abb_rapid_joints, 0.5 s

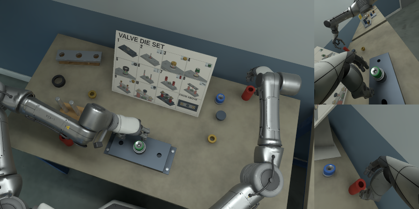R joints 70 56 -48 55 88 -65 -18, 825 -450 108, 0 0 -100, 90 44 0, 49, tips 13 18 134, 26 83 136, 7 83 136, -11 43 71. L joints 88 55 -80 138 68 -50 41, 468 -20 117, 1 -1 -100, -33 94 -1, 60, tips 12 -12 134, 26 -89 135, 7 -88 135, -11 -43 71. Torso joints 666. Base. Camera 174 -203 1157, 40 11 -91, 26 -97 -1
T_ROB_R: MoveAbsJ [70.3,56.3,-47.9,54.6,88.2,-65.4,-17.9], vmax, fine, tool0;
T_ROB_R: g_MoveTo 49.1;
T_ROB_R: Set_thumb [13.3,18.1,133.9];
T_ROB_R: Set_index [25.7,83.2,135.6];
T_ROB_R: Set_middle [6.8,83.4,135.5];
T_ROB_R: Set_ring [-11.0,43.5,71.5];
T_ROB_L: MoveAbsJ [87.8,54.6,-79.6,138.2,67.6,-49.5,41.4], vmax, fine, tool0;
T_ROB_L: g_MoveTo 60.2;
T_ROB_L: Set_thumb [12.3,-12.1,133.8];
T_ROB_L: Set_index [25.6,-88.7,135.2];
T_ROB_L: Set_middle [6.8,-88.3,135.2];
T_ROB_L: Set_ring [-10.6,-43.2,70.9];
Set_torso [665.8];
Set_base [0.0,0.0,0.0];

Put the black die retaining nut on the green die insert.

T_ROB_R: MoveAbsJ [70.3,56.2,-47.9,54.5,88.2,-65.4,-17.9], vmax, fine, tool0;
T_ROB_R: g_MoveTo 48.8;
T_ROB_R: Set_thumb [13.4,17.8,133.9];
T_ROB_R: Set_index [25.7,83.4,135.6];
T_ROB_R: Set_middle [6.8,83.5,135.5];
T_ROB_R: Set_ring [-11.0,43.3,70.9];
T_ROB_L: MoveAbsJ [86.7,69.1,-80.5,132.5,86.0,-42.7,15.6], vmax, fine, tool0;
T_ROB_L: g_MoveTo 69.6;
T_ROB_L: Set_thumb [11.3,-8.0,133.7];
T_ROB_L: Set_index [25.6,-93.5,135.2];
T_ROB_L: Set_middle [6.8,-93.4,135.2];
T_ROB_L: Set_ring [-10.6,-43.3,71.4];
Set_base [0.0,0.1,0.0];
